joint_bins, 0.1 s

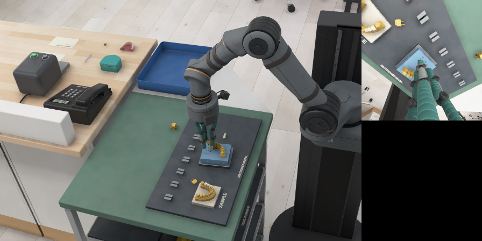R joints 22 67 30 107 -17 52 -108, 195 -412 95, -4 2 -100, 11 -99 -2, 19. Torso joints 775. Base. Camera 1315 -8 1255, -69 -30 -66, -33 94 -9

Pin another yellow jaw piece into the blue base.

126 129 129 130 129 123 130 26 128 128 128 128
